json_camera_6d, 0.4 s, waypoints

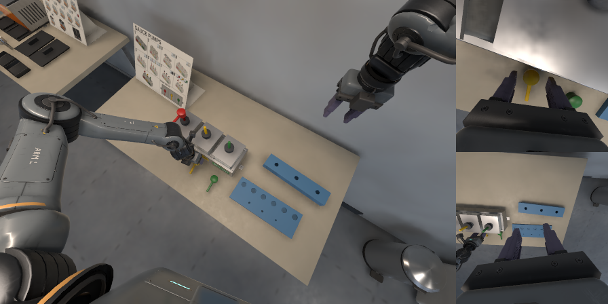R 304 -105 480, 0 36 93, 94 32 -12, 46. L -162 33 857, 7 21 98, 92 37 -14, 60. Base. Head 19 69. Camera 868, 0 -36 -93
{"right": {"position": [0.304, -0.105, 0.480], "rotation": [0.340, -0.878, 0.338, 0.940, 0.317, -0.123], "gripper": 0.046}, "left": {"position": [-0.162, 0.033, 0.857], "rotation": [0.395, -0.904, 0.164, 0.916, 0.375, -0.143], "gripper": 0.060}, "base": [0.000, 0.000, 0.000], "head": [0.330, 1.198]}

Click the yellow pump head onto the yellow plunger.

{"right": {"position": [0.303, -0.105, 0.480], "rotation": [0.340, -0.878, 0.338, 0.940, 0.317, -0.122], "gripper": 0.046}, "left": {"position": [-0.162, 0.036, 0.861], "rotation": [0.396, -0.904, 0.163, 0.916, 0.375, -0.143], "gripper": 0.060}, "base": [0.000, 0.000, 0.000], "head": [0.329, 1.195]}
